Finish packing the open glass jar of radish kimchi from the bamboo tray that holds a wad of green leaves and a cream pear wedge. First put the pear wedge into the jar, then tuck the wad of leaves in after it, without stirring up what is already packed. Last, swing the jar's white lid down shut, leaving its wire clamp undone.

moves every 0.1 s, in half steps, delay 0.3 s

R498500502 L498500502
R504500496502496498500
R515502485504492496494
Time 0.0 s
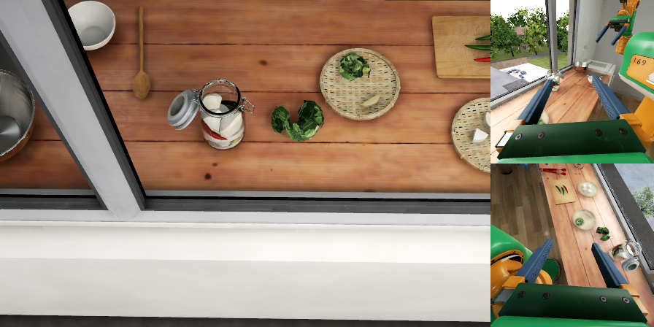C568 R484809547563573475466497406080e414805569 L570824556415507448448485584080e585821624

R528504466509486493500
R542508449513480489494
R555520432513478487500
R564536420513480485494
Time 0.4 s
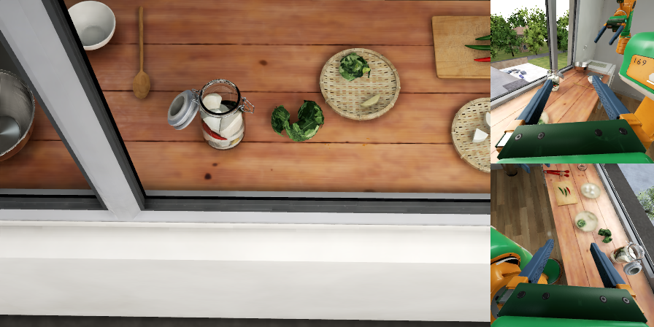C568 R486809545566573480470501405074e414805567 L570824556415507448447485584080e585821624

R566550416513484485500
R564562418511488487492
R559572422507496486500
R555578424503502486493
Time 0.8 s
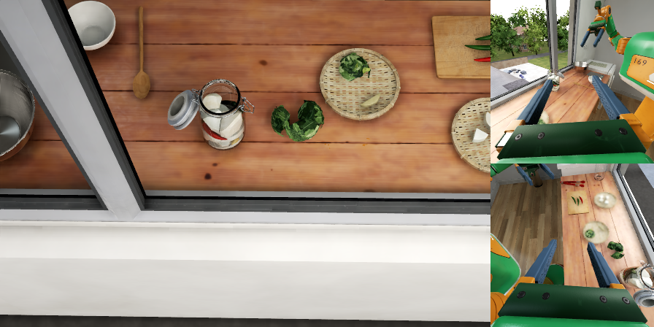C568 R499816528574567501487515402062e418805552 L570824555415507448447485584080e585821624

R554584419501506488500
R554584417499512488492
R556580414497518486500
R558576410495522486495
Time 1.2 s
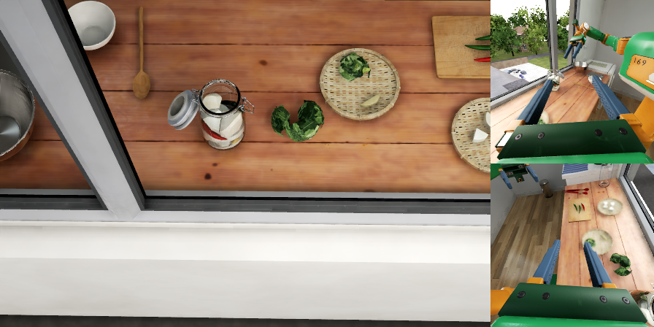C568 R512833511580560510494523403047e425807539 L570824556415507448447485584080e585821624

R564572408493528487500
R569568406491534489500
R570568411490540495500
R572574413488544501500
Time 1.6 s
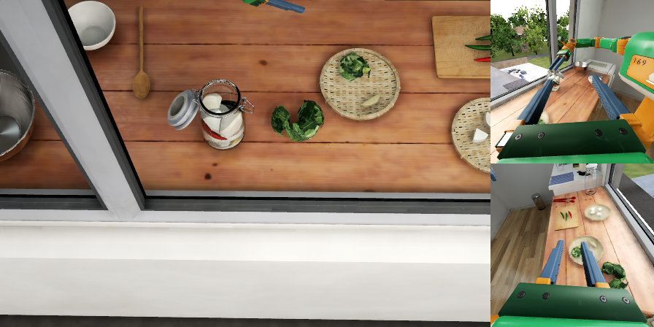C568 R525851491586551500486524404034e435813529 L570824555415507448447485584080e585821624

R563566432487538507500
R545552457489530511500
R532542472489526511500
R527542480491522511500
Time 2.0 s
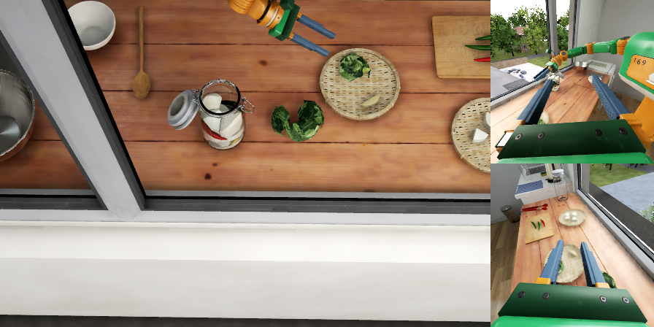C568 R539865475585548477465519408034e451822521 L570824555415507448447485584080e585821625

R523538484491518513500e595458494
R515528483489518513500e586466504
R505516484491514511500e562478508
R501508492495508508500e540490507
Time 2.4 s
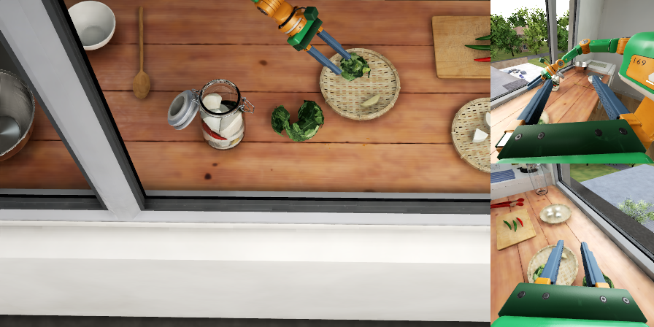C568 R549877467574553458447508416034e467818518 L570824556415507448447485584080e585821625

Re518500503
R498498502
L496498504
hold
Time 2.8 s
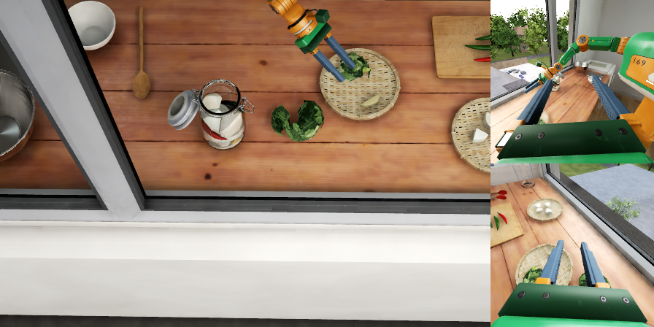C568 R551880465567555450441500420034e480813519 L570824556415507448448485584080e585821625

hold
hold
R498498506
R497498508
hold
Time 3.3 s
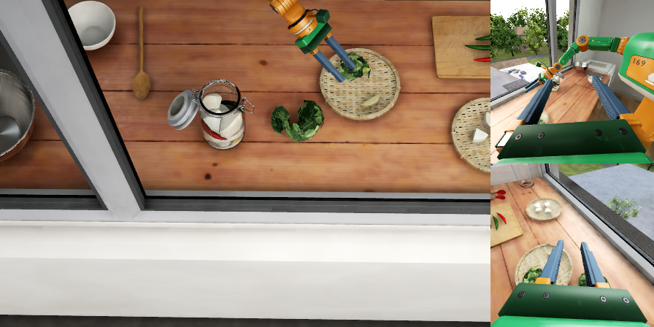C568 R551880465567555450440500420034e480813519 L570824556415507448448485584080e585821625

R498498504
hold
R498498504
R498502504 L496504504
R498512504e504518500 L496514504e498512494
R498526504e504530500 L496526504e498526494
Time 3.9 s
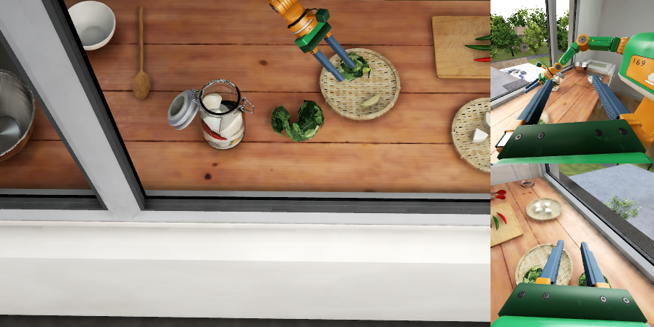C568 R551880465567555450440500420034e480813519 L570824556415507448448485584080e585821625

R500538504e504544500 L498538504e499536492
R500548502e504554502 L498550502e499542492
R498546502e502552500 L496550502e498544494
R498544504e502548500 L496544504e498544494
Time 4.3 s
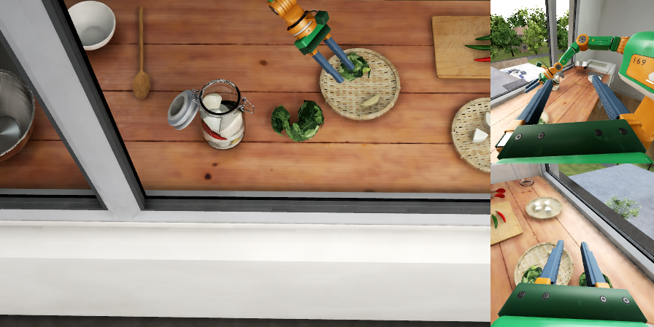C568 R551884465567555450440500420034e480816519 L570828556415507448448485584080e585824625

R498536504e502542500 L496536504e498540494
R498536504e502542500 L496536504e498538494
R498538504e504544500 L498538504e498538494
R500540504e504546500 L498542504e498540494
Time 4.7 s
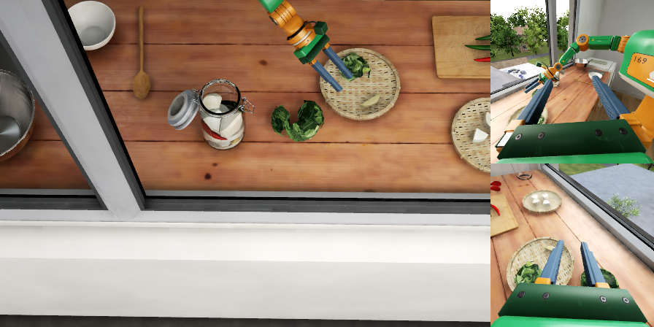C568 R551893465567555450440500420034e480826519 L570837556415507448448485584080e585834625

R500540504e504544500 L496542504e498542494
R498536504e502540500 L496536504e498538494
R498534504e502538500 L496534504e498534494
R498532504e502538500 L496534504e498532494
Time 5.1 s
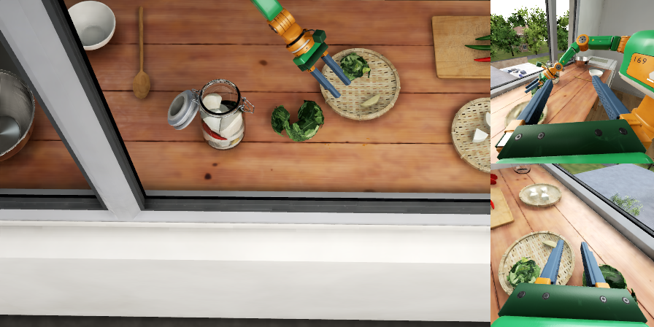C568 R551903465567555450440500420034e481835519 L570847556415507448448485584080e585843625

R500530502e502536500 L498532502e498532494
R500524502e502532500 L498526502e500532494
R498516504e502522500 L496518504e500526496
R498506504 Le500512496
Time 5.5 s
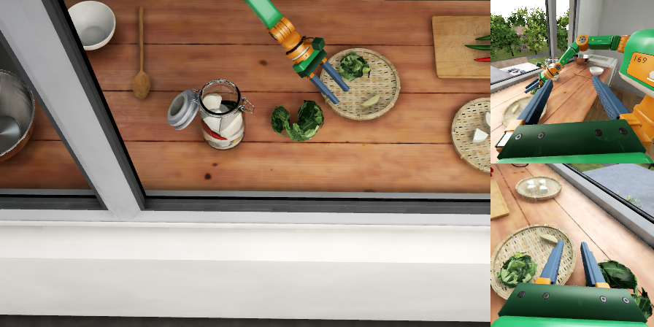C568 R551911465567555450440500420034e480843519 L570855556415507448448485584080e585851625

L496502504
hold
hold
hold
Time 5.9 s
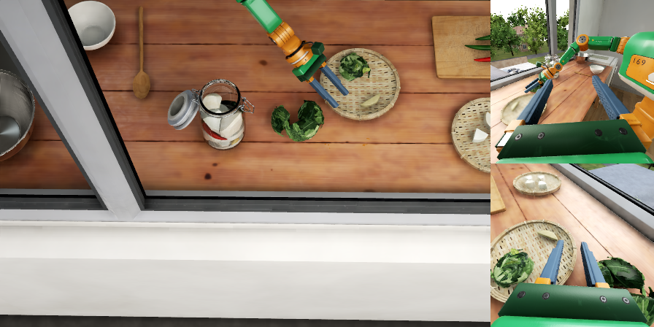C568 R551915465567555450440500420034e480847519 L570859556415507448448485584080e585856625

R500500504
R504502504500496498500
R504506502500494498500
R498508498500496500500
R494508496
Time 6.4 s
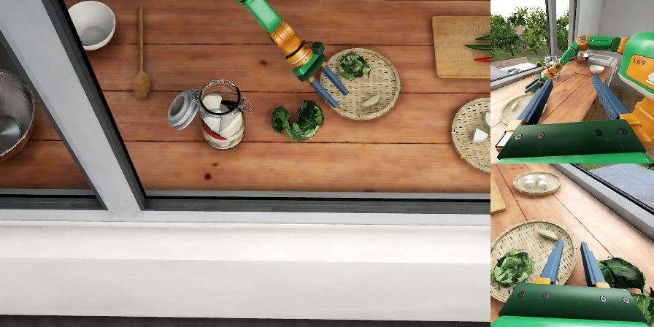C568 R551915465567555451441500419034e480847519 L570859556415507448448485584080e585856625

R496506498498496500500
R498506502
R498506500500498500500
R500506500500496500500
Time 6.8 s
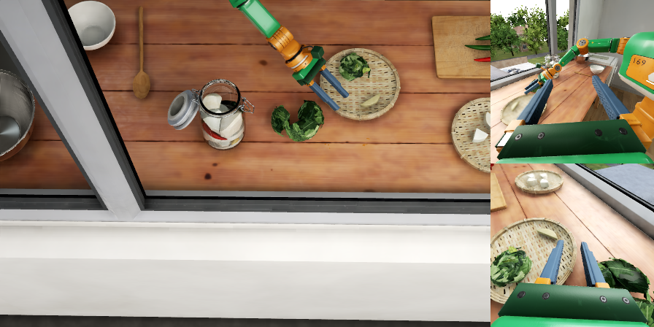C568 R551918464569555453443500418034e478853519 L570859556415507448448485584080e585856625

R500506502498496500500
R496506500
R498506500
R498508502
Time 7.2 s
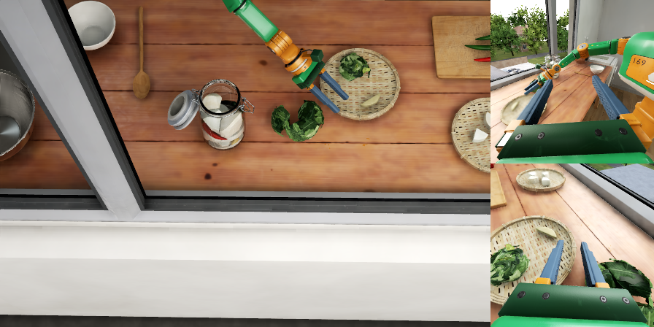C568 R551920464569556454445500417034e476859520 L570859556415507448448485584080e585856625

R500508504
R498508504
R498508504
R500508504
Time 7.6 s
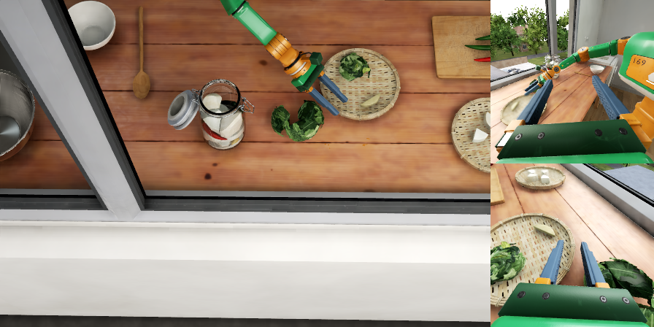C568 R551922463570556455446500416034e476863521 L570859556415507448448485584080e585856625

R500508504
hold
hold
hold
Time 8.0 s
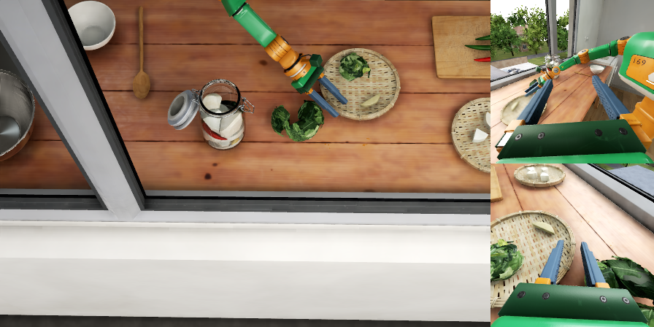C568 R551924463570556455446500416034e476867522 L570859556415507448448485584080e585856625

R498496504500498500497
hold
R498498504500500500497
hold
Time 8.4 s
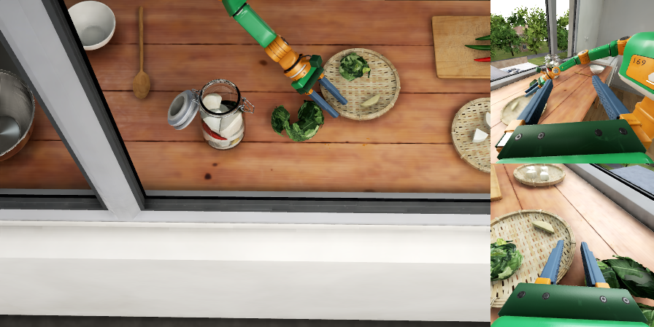C568 R551925463570556455446500416033e477868523 L570859556415507448448485584080e585856625

R498498504498500500497
hold
R498498504500500500497
hold
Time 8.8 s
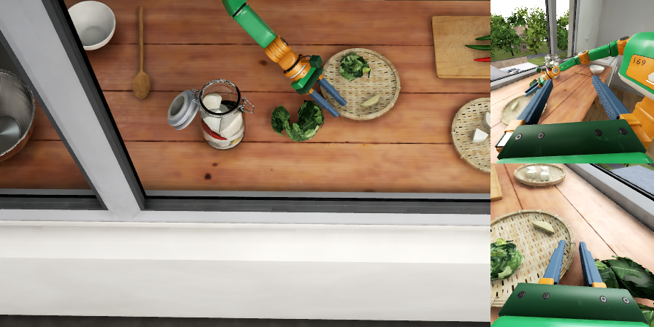C568 R551925463570556455446500416025e477868523 L570859556415507448448485584080e585856625

R500498506500500500497
hold
R498498504500500500497
hold
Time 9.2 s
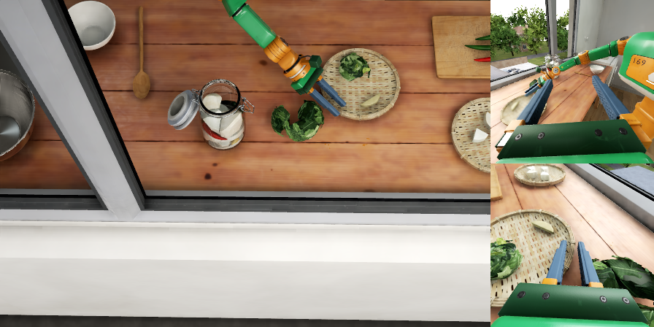C568 R550925463570556455446500416019e477868523 L570859556415507448448485584080e585856625

R498498504500500500497
hold
R500496504500500500497
hold
